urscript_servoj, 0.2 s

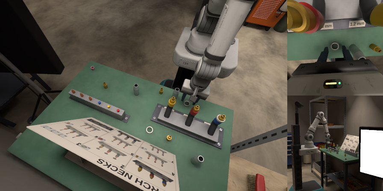R joints -5 25 139 0 16 5, 400 30 41, 0 0 -100, -1 -100 0, 46. Torso joints 515. Base. Camera 795 -57 609, -50 -19 -84, -38 93 1
servoj([-0.0865, 0.4425, 2.4260, 0.0027, 0.2769, 0.0914])
rq_move(149)
set_torso([0.515])
set_base([0.000, 0.000, 0.0000])

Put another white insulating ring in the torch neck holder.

servoj([-0.0867, 0.4528, 2.4254, 0.0028, 0.2675, 0.0913])
